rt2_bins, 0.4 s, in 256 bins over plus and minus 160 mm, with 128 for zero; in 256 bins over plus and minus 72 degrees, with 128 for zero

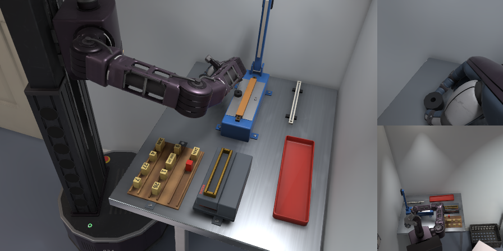R 399 79 14, -63 20 -75, 30 95 0, 12, tips 12 22 104, 13 55 105, 6 38 53, -9 35 47, -18 35 43. Base. Camera 350 -996 778, 0 73 -68, 100 1 0

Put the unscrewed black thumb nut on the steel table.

0 128 128 127 128 128 128 220 127 121 129 127 135 130 128 128 128 128 128 128 128 128 128 128 128 128
